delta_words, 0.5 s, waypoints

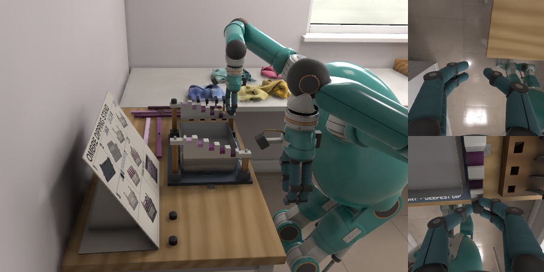R 119 526 1298, 0 100 4, -8 -4 100, 10, tips 0 -13 143, 12 14 146, -12 14 145. L 184 421 614, 0 100 -1, -9 1 100, 26, tips 0 22 145, 12 -21 147, -12 -21 146. Base. Camera 648, 1 44 90, 100 -3 0

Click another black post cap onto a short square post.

R right 0 tipaway 0 open 8t500495501i500504501m500504501 L right 0 open 1t500499500i500500500m500501500 B501500500
